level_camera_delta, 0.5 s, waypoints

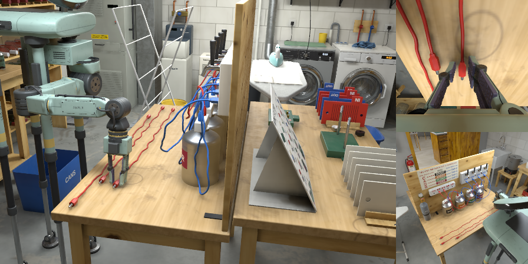R -258 634 1177, -3 99 -14, 99 0 -17, 27. Base. Camera 1458, 1 36 93, 100 -3 0

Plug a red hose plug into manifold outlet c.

R500504500500500500473
